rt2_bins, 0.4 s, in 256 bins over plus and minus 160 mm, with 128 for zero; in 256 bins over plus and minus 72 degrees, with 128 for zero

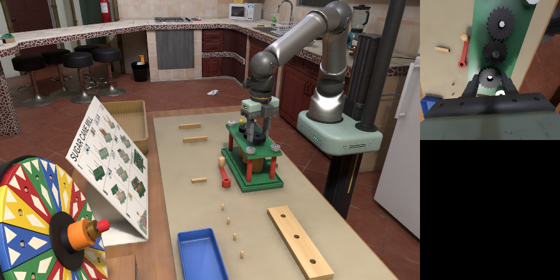R 507 347 169, 0 0 -100, -96 -28 0, 49. Base. Camera 854 1173 592, -20 -87 -45, -98 22 1

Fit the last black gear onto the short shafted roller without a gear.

0 128 127 116 128 128 128 164 128 128 128
